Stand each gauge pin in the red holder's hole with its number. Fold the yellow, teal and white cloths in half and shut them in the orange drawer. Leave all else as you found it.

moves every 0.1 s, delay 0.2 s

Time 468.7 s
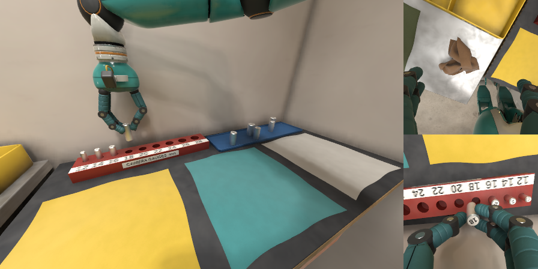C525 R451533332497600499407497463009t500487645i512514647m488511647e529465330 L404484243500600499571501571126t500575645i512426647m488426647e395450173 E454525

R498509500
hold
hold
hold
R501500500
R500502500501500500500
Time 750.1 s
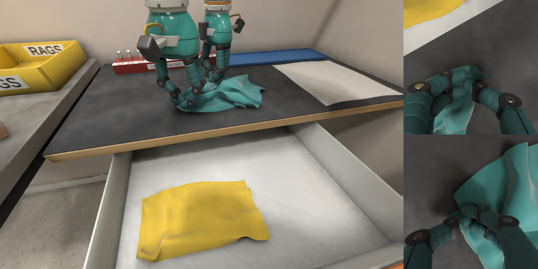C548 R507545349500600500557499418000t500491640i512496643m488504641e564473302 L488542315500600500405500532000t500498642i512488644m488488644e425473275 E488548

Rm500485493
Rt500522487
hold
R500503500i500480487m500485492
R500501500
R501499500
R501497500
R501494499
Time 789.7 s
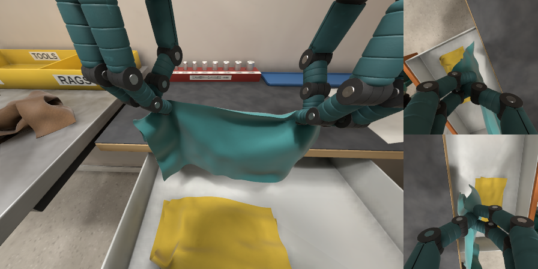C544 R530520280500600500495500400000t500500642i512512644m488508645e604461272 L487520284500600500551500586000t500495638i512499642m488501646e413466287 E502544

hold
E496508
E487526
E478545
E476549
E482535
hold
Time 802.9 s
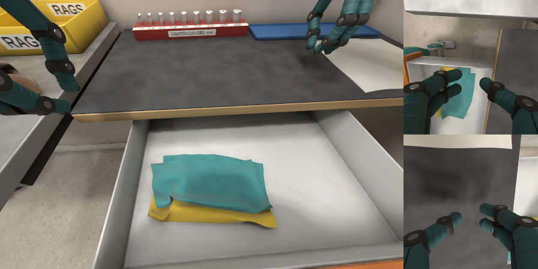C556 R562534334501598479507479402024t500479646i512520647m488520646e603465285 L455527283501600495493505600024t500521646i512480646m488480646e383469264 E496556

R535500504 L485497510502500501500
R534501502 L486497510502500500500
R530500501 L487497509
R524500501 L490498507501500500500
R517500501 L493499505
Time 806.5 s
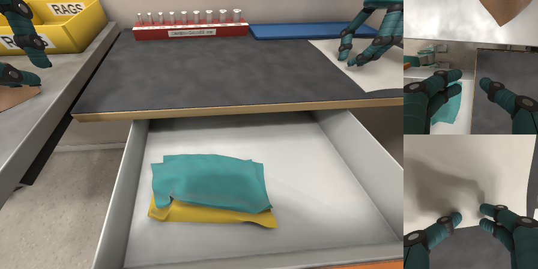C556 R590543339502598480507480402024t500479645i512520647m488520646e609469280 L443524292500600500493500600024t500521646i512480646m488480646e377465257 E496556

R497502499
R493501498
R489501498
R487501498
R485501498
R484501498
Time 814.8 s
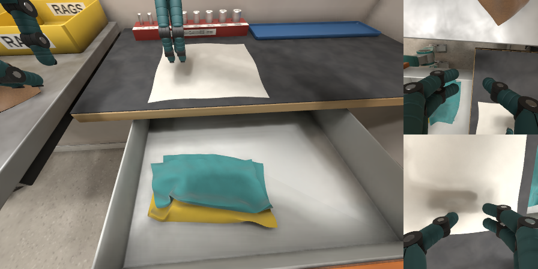C556 R485536330501599487507486401033t500474645i512524647m488524646e545474296 L444525294500600500493500600032t500525646i512476647m488476646e377466258 E496556

R524498503502500500500e527496502 L509506529
R524497503502500500500e526495501 L511507532
R524498503502500500500e525498499 L513507532500500500500
R524499503502500500500e524500498 L515507531
R524500502502500500500e524499498 L520508527
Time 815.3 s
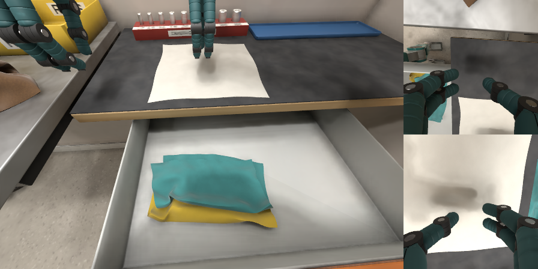C556 R497535331501600491507491401033t500475645i512524647m488524646e560472297 L448527307500600500493500600033t500525646i512476647m488476646e385469266 E496556

R524501502502500500500 L525508523
R524502503502500500500 L527507522
R524502503502500501500 L528507521
R524501503502500500500 L528507520
R524501502502500500500 L528507519
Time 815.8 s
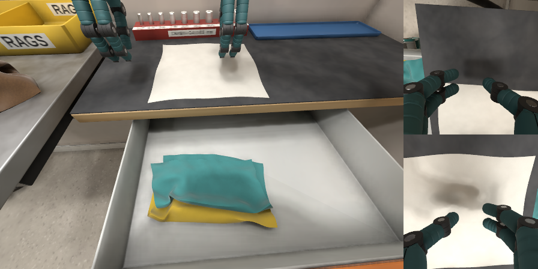C556 R511535333501600496507496400033t500475645i512524647m488524646e573472296 L461532323500600499493501600033t500525646i512476647m488476646e400472277 E496556

R520501502 L524505517500500500500
R516501502501500500500 L519505514
R511501501 L513504510
R507501501501500500500 L508502506
R503500501 L504501503
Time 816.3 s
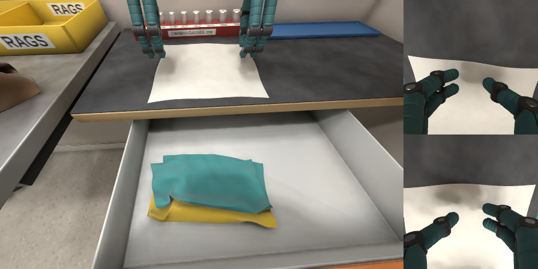C556 R522535335500600499507499400033t500475645i512524647m488524646e584472293 L474535332500600499493501600033t500525646i512476647m488476646e416474284 E496556

hold
hold
hold
R500502500t500498500i500502500m500502500 L500502500t500502500i500498500m500498500
R501504501 L500504501
R502507502 L500507502i500499500
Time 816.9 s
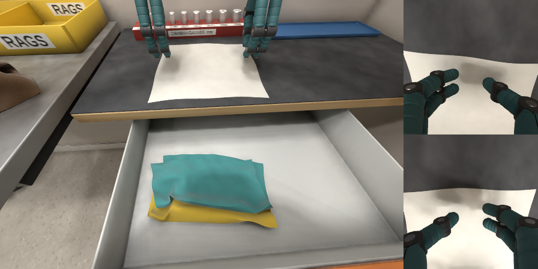C556 R524536335500600499507499400033t500475645i512524647m488524646e585472293 L476536333500600500493500600033t500525646i512476647m488476646e419474285 E496556

R503509503 L500509502
R503510503 L501511502500500499500
R502511503 L501511502
R501510502 L500510501
R501508501 L500508501
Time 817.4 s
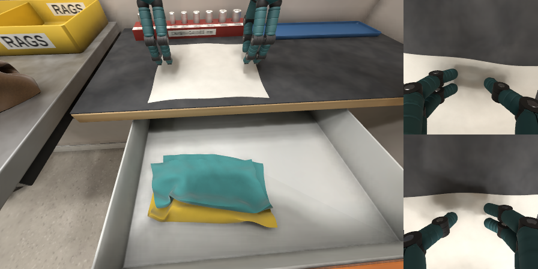C556 R525540336500600499507499400037t500473645i512526647m488526646e585474293 L476540334500600499493501600036t500527646i512474647m488474646e420476285 E496556

R500506500 L500506500
R500504500 L500504500
L500502500
hold
hold
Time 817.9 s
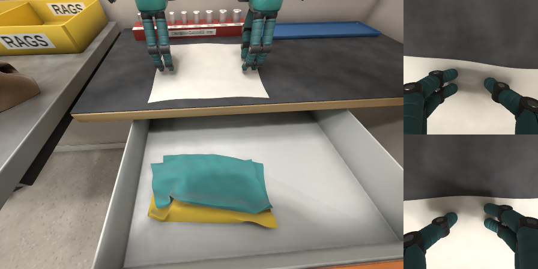C556 R525543337500600499507499400037t500473645i512526647m488526646e585476292 L476544335500600500493500600036t500527646i512474647m488474646e421478284 E496556

R500501500 L500501500
R500502500 L500502500
R500503500 L500503500
R500503500 L500503500
R500503500 L500503500
R500504500 L500504500
hold
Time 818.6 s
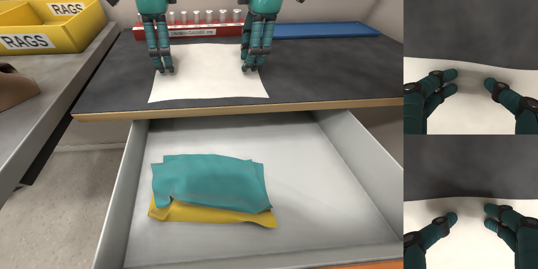C556 R525544337500600499507499400037t500473645i512526647m488526646e585477292 L476545335500600500493500600036t500527646i512474647m488474646e421479284 E496556

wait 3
L500503500
R500503500
Rm500500501 L500502500
hold
Ri500499500
Rm500499500
Rt500501501 Li500499501
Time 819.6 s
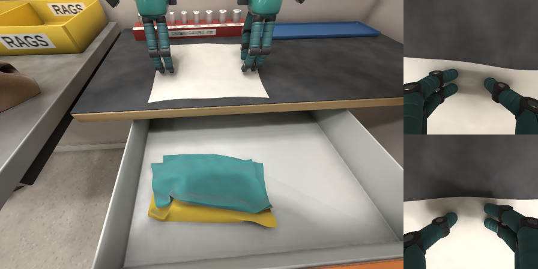C556 R525544337500600499507499400037t500473645i512526647m488526647e584477293 L476545335500600500493500600036t500527645i512474646m488474646e421479284 E496556

Rt500505500i500495500m500495500 Lt500495500i500504500m500505500
hold
Rt500505500i500495500m500495500 L500503501i500505500
Rt500506500i500495500m500494500 Lt500494500m500505500
R500504500i500495500 L500504500i500501500m500505500
Rt500501499i500495500m500494499 Lt500494500
Ri500495500m500498499 Lt500494499m500505500
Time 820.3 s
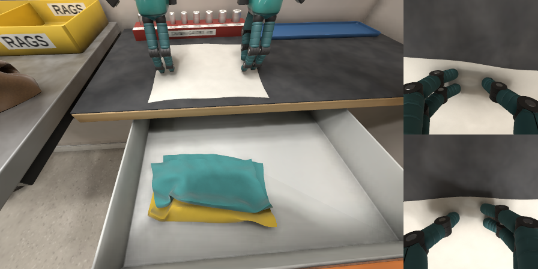C556 R525544337500600500508500400030t500476646i512521647m488525647e585477293 L476545335500600500493500600029t500524646i512475647m488479646e421479285 E496556

Ri500495500 L500504500t500493499i500501500m500505500
Ri500495500
Ri500499500 Lt500494500i500501500m500505500
Rt500512496i500490496m500490497 Lt500495500m500505500
R500504501500500500500t500525490i500481492m500481494 Lt500495500m500505500
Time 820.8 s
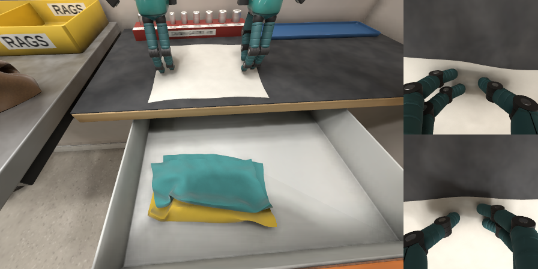C556 R525544337500600499508499400027t500476645i512516647m488523647e584477293 L476545335500600500493500600021t500518646i512474647m488486646e421479285 E496556

Rt500532483i500474487m500474489 Lt500494500m500505500
Rt500525487i500479490m500478491 Lt500494499i500501500m500505500
R500501501t500515492i500485493m500485494 L500504498t500493499m500505500
R500502500t500512494 Lt500493499m500505500
R500503500t500513494i500485494m500487495 Lt500493499m500505500
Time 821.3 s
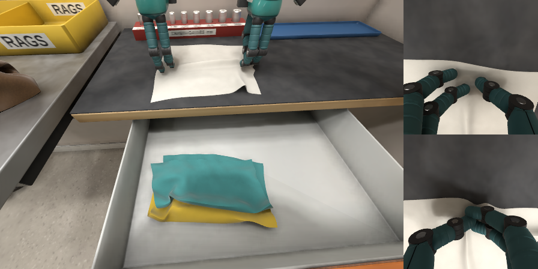C556 R525545337500600499508499400000t500498636i512501640m488506641e584477292 L476545335500600500493500600015t500515646i512473647m488492647e421479284 E496556

R501504500i500485493m500486494 Lt500494500m500505500
R501505500t500514492i500484492 Lt500494500
Rt500515491i500483491m500485493 L500505499t500493499
Rt500515491i500483491m500488494 Lt500494499i500501500
Lt500485492i500511497m500513494
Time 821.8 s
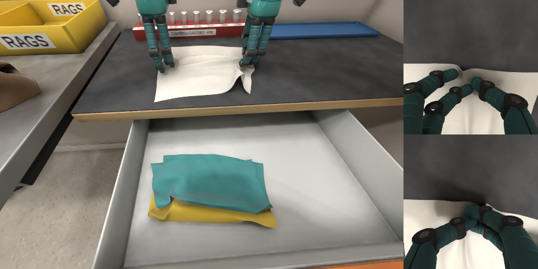C556 R525546337500600499508499400000t500500638i512499642m488501641e584478292 L476545335500600500493500600006t500509647i512475647m488497648e421479284 E496556

R501504501t500515491i500483491 Lt500474484i500521493m500522488
Rm500489494 L500505499t500466475i500527489m500529482
Rt500516490i500482491 Lt500475481i500520492m500524484
hold
Rm500488494 Lt500477483
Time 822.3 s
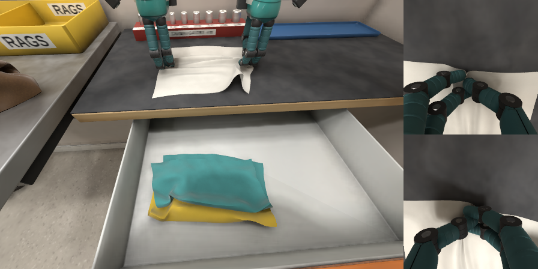C556 R525546337500600499508499400000t500501638i512498642m488499640e584478293 L476545335501600500493500600000t500497642i512486644m488503645e421479285 E496556

Rt500516489
Ri500481490
Rm500488493
Rt500517489
R501504502
R501502502m500487493 L500500500
R501500502 L500498500
R501498501t500517488i500481489 L500496501m500520487
R500495500t500518488i500481489 L500495500t500481485i500516493
R499493500501500500500m500487493 L501494500t500483487m500515491
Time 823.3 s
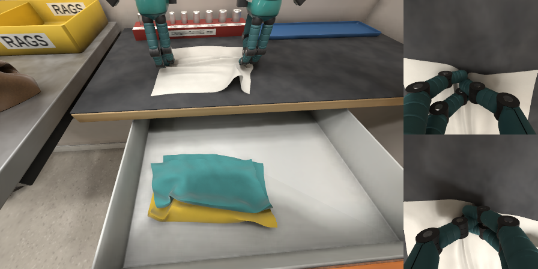C556 R525545337500600499508499400000t500502639i512497643m488498641e584477292 L476544335500600500493500600000t500493639i512487644m488508642e421479284 E496556

R499492500 L501493500
R499493500i500480488 L501493500
R499493500t500519487m500487492 L500493500t500482487i500518492m500515490
R499493500 L500494500
R500494500i500480488 L501494500t500486490i500508497
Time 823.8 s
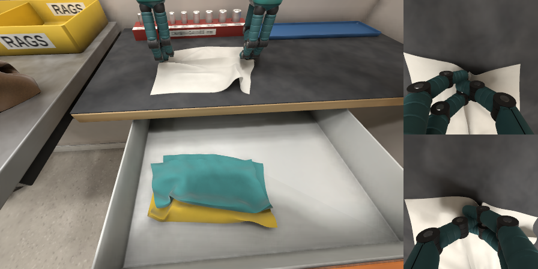C556 R524541337500600500508500400000t500502640i512497644m488497642e585475293 L476540335500600500493500600000t500488637i512494641m488509642e421477285 E496556

R500495500m500486492 L501495500t500486489i500508496
Ri500483488
hold
Lt500509504i500492504m500495502
R500500500t500518488i500484490m500487493 L500500500i500491504m500494502
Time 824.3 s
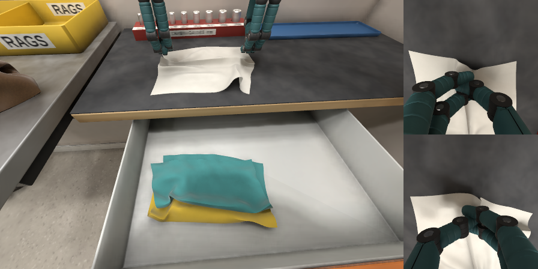C556 R524538337500600500507500400000t500502640i512496643m488497642e585474293 L476538335500600500493500600000t500487637i512496641m488509642e421475285 E496556

Rt500512492i500489494m500492496 Lt500510504i500490504m500494502
Rt500507496i500494497m500497499 Lt500510505i500489504m500495502
Rt500501498i500498499m500501500 Lt500510505i500488504m500495503
Rt500495501i500503501m500506502 Lt500512506i500486505m500492504
Rt500491503i500506503m500509504 Lt500514506i500484505m500491504
Lt500514506i500483505m500491504
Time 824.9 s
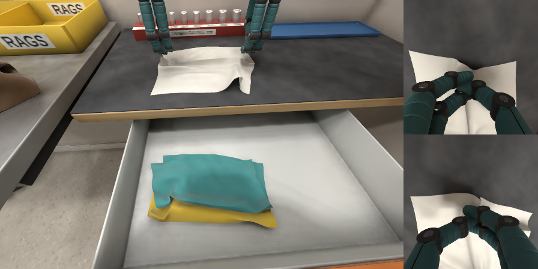C556 R524538337500600500508500400000t500501640i512498644m488499643e585474293 L476538335500600500493500600000t500490638i512495642m488506643e421475285 E496556

Rt500492503 Lt500514506
Rt500492503 Li500482506
Rt500492503i500505502m500508503
R500500500t500491503i500506502m500509503 L500500500t500515506i500481506m500489505
R500499500t500484504i500514503m500516504 L500499500t500522507i500478507m500482506
R500498500t500476504i500524504m500521503 L500498500t500532507i500474507m500477506
R500497499t500477503i500525502m500520501 L500497499t500533506i500472507m500472505
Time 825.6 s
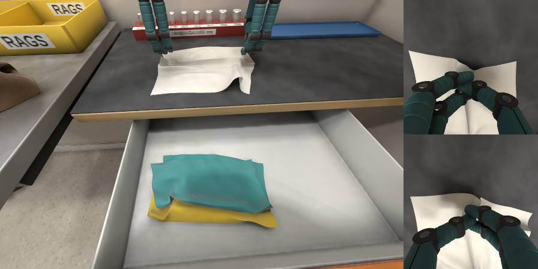C556 R524538337500600500508500400000t500498640i512500645m488505645e585474293 L476538335500600500493500600000t500491637i512496641m488506643e421475285 E496556

R499497499t500485501i500518500 L500497499t500528505i500483503m500472506
R499497499499500500500t500493500i500509499m500507499 L500497500t500520503i500495500m500472505
R499497499t500499500m500502499 L500498500t500508501m500487501
R500498500i500500499m500500499 L500499500i500501500
R500499500t500501501m500499500 L500499500t500501501
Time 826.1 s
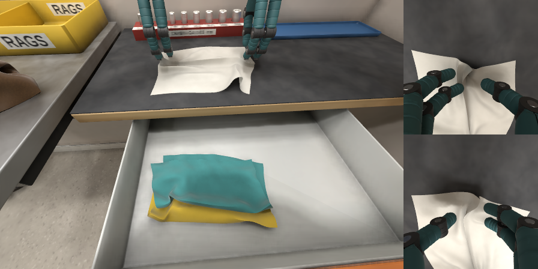C556 R524536336500600500508500400040t500471644i512527648m488528648e585473293 L476536335500600500493500600032t500524643i512471648m488480648e420474285 E496556

Rm500499500 Li500502500m500499499
Rt500501501
R500500500 Lm500500499
Rt500501500i500499499m500499499 Lt500500501
Ri500499500
hold
Lt500499500i500501499
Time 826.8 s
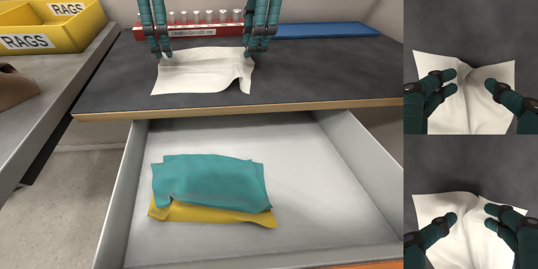C556 R524536336500600499508499400037t500472645i512526647m488526646e585473293 L476536335500600500493500600038t500528645i512473647m488474647e420474285 E496556

hold
Lt500499500
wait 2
R499501501t500501500i500498499 L501501499m500502499
R497503501t500508498i500493498m500495499 L502503498t500494499i500505499m500507498
R495504502t500503500i500498500m500497500 L503505497500501500500t500498500i500503500m500502499
R495505502t500509498i500493499m500493499 L504506496500502500500t500492498i500507499m500507499
R494506503t500498501i500502501m500500501 L504507495500502500500t500501501i500500501m500499501
R494508503t500498501 L504508494
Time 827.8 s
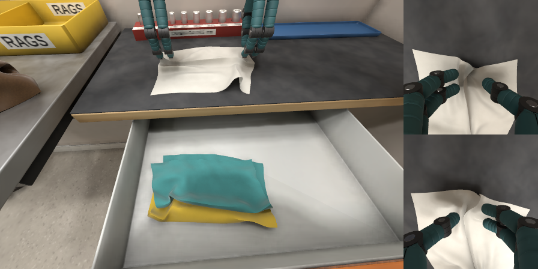C556 R523536337500600499508499400031t500476645i512523646m488524646e583473293 L477536334500600500493500600031t500525645i512475646m488477646e421475285 E496556

R495509502i500503501 L504509496500501500500m500497501
R497509501 L502510498i500499500
R498508501 L501509499
R499507500 L500507500
R500506500 L500505500
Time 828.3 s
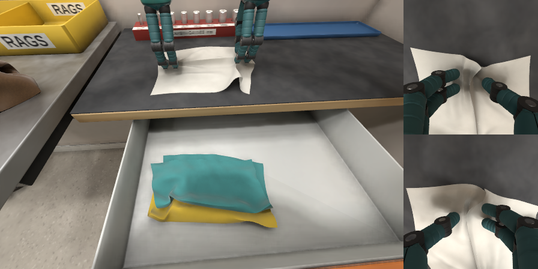C556 R520541338500600499508499400030t500476645i512523647m488523647e580476294 L479541332500600500496500600030t500524646i512477647m488477647e421477285 E496556

R501504500499500500500 L500504500
hold
hold
hold
R500501500
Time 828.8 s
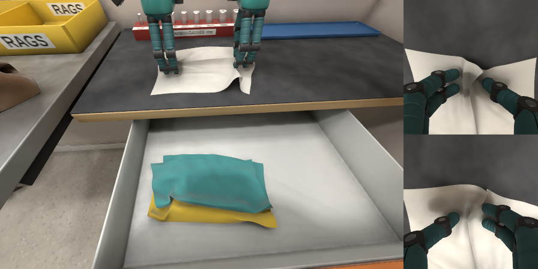C556 R520543338500600498508498400031t500476646i512523647m488523647e579477294 L479544332500600500496500600031t500525646i512477647m488477647e422479284 E496556

L500501500
R500502500 L500502500
R500502500 L500502500
R500502500 L500502500
hold
R500502500 L500501500
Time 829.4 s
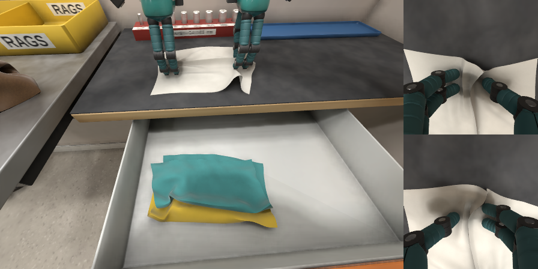C556 R520544338500600498508498400031t500476646i512523647m488523647e579477294 L479545332500600500496500600031t500525646i512477647m488477647e422479284 E496556

L500502500
hold
Rt500499500
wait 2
Rt500504501i500494500m500495500 Lt500495500i500505500m500505500
L500501500
Rt500504500m500495500 Lm500505500
R500502499t500506500i500494500m500495500 Lt500494500i500505500m500505500
R500501498t500506500m500495500 L500501499t500499500i500505500m500505500
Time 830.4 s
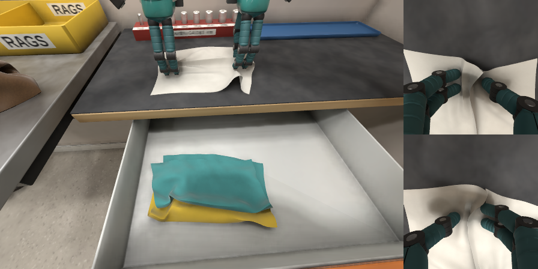C556 R520544338500600499507499400026t500477646i512520647m488520647e579477294 L479545332500600500496500600027t500523646i512479647m488480647e422479284 E496556

Rt500507498i500495499m500496499 Lt500498499i500501500m500501500
Rt500521491i500485494m500485494 Lt500484494i500510496m500510496
Rt500531484i500477489m500477490 Lt500472487i500519492m500519492
Rt500522489i500482492m500482493 L500500499t500466481i500525488m500525487
Rt500510496i500490497m500491497 Lt500478487i500518491m500519491
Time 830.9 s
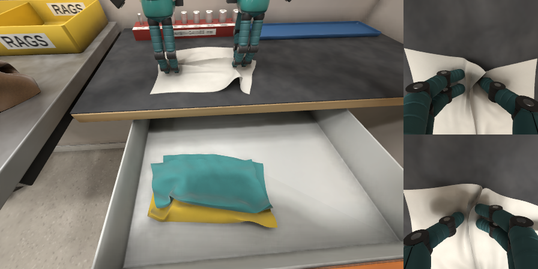C556 R520544338500600499507499400010t500486644i512512646m488513645e579478294 L479545332500600500496500600018t500520645i512484646m488486646e422479284 E496556

R500501500t500505499i500495499m500495499 L500500500t500484492i500513494m500514494
R500502500t500502500i500497500m500498500 L500502500t500489496i500509497m500510497
R500503500t500500501i500499500m500499500 Lt500492497i500507498m500507497
Rt500499501i500499500m500500501 L500502500t500495498i500505499m500506498
R500502500t500498502i500500501m500501501 Lt500497499i500503499m500504499
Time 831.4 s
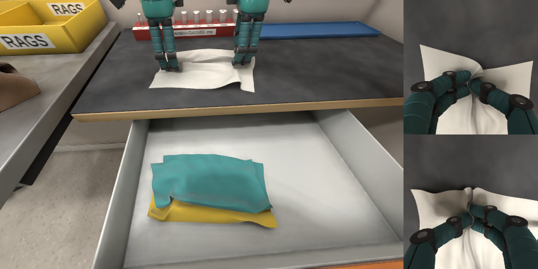C556 R520545338500600498508498400000t500494642i512506645m488506644e579478294 L479545331500600500496500600000t500507641i512492643m488493644e422479284 E496556

R500503500t500497502i500501501 L500502500t500500501i500501500m500502500
Rm500502501 Lt500502502i500500501m500500501
Lt500503502i500499501m500499501
R500502500
Rt500497502 Lt500502501
Ri500502501 Li500498501
R500501500t500496502 Lt500503502m500498501
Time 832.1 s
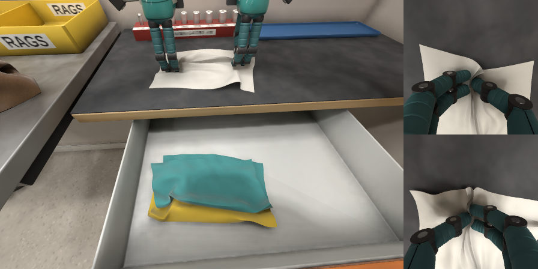C556 R520545338500600499508499400000t500492643i512506645m488507645e579478294 L479545332500600500496500600000t500509643i512492645m488493645e422479284 E496556

Rm500502501
hold
hold
L500501500i500498501
R500501501
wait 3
Rt500493501i500506501m500506501 Lt500507501i500494501m500495501
Rt500486501i500514501m500514501 Lt500514501i500487501m500486501
Rt500481501i500519501m500519501 Lt500518501i500482501m500481501
Rt500483501i500519501m500518501 Lt500517501i500483501m500482500
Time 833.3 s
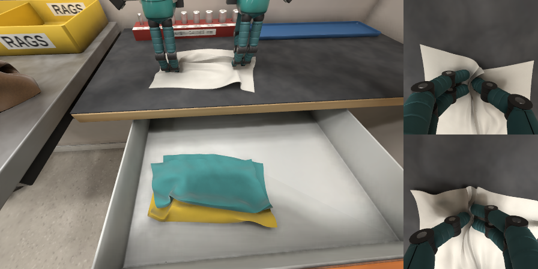C556 R520545338500600499508498400004t500489644i512509646m488509646e579478294 L479545331500600500496500600004t500511644i512489646m488490646e422479284 E496556

Rt500486500i500516500m500515500 Lt500515501i500486501m500485500
Rt500489501i500512500m500512500 Lt500511501i500489501m500489500
Ri500509500m500509500 Lt500509501i500491500m500492500
Rt500497500i500503500m500503500
Rt500508499i500491499m500491499 L499502500t500496500i500503500m500503500
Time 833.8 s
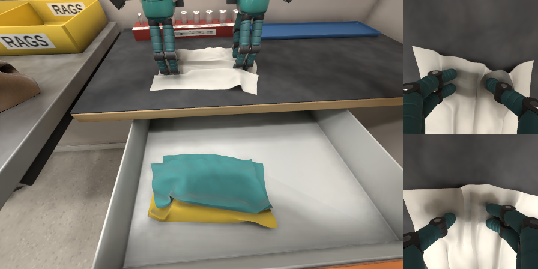C556 R520544338500600499508499400044t500470645i512531646m488530646e579478294 L479545332500600500496500600043t500531645i512472646m488470646e422479284 E496556

Rt500521494i500480496m500481496 Lt500482496i500515498m500515498
Rt500532488i500472492m500472492 Lt500470490i500525494m500524494
Rt500527489i500477493m500477493 Lt500468486i500526491m500525492
R500498500501500500500t500513496i500487497m500487497 L500499500501500501500t500481492i500518494m500517495
R500495499503500500500t500500504i500497502m500497502 L500497500502500501500t500496501i500507500m500507500
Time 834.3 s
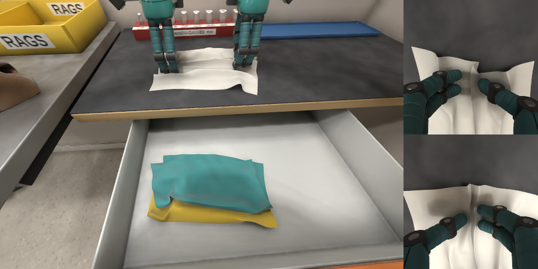C556 R520545338500600498508498400003t500492638i512512642m488512641e579478294 L479545331500600500496500600011t500512640i512485643m488484643e422479284 E496556

R501493498504500501500t500495505i500501503m500501503 L500495499503499500500t500504505i500501502m500499503
R501491498505500501500t500493505i500502503m500502503 L499495499504499500500t500507506i500499503m500497504
R501492498505500500500t500494504 L499495500506499500500
R501493498506500500500t500496503i500502502m500502502 L499495499506499500500t500505503i500498502m500497502
R502494497507500500500t500486503i500513502m500513502 L499496499506499501500t500515503i500486502m500487502
